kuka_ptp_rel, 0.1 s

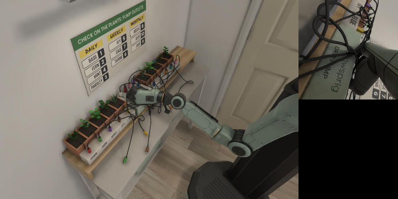R joints 67 10 100 32 -26 -107, 374 -634 169, 0 -99 -16, 99 -3 16, 0, tips 18 43 129, 25 67 131, 8 54 75, -13 52 67. Torso joints 580. Base. Camera 733 49 884, -39 -58 -72, -83 56 0

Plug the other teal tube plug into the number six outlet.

PTP_REL {A1 0.04, A2 0.16, A3 -0.40, A4 0.30, A5 0.18, A6 -0.32}
GRIP(0.4)
